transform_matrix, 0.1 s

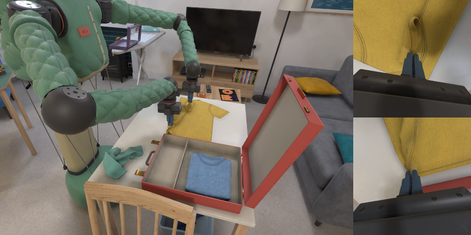R 614 -123 63, 7 0 -100, 100 -1 7, 3. L 666 169 48, -1 0 -100, -100 1 1, 3. Base. Camera 815 -924 668, -17 81 -57, 97 23 3
right matrix: 0.006 0.998 0.067 0.614 1.000 -0.006 0.000 -0.123 0.000 0.067 -0.998 0.063; gripper: 0.003
left matrix: -0.006 -1.000 -0.013 0.666 -1.000 0.006 0.000 0.169 0.000 0.013 -1.000 0.048; gripper: 0.003
base: 0.000 0.000 0.000

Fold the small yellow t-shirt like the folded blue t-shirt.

right matrix: 0.005 0.996 0.086 0.605 1.000 -0.005 -0.004 -0.128 -0.003 0.086 -0.996 0.074; gripper: 0.004
left matrix: -0.007 -0.996 -0.093 0.677 -1.000 0.007 -0.004 0.169 0.005 0.093 -0.996 0.055
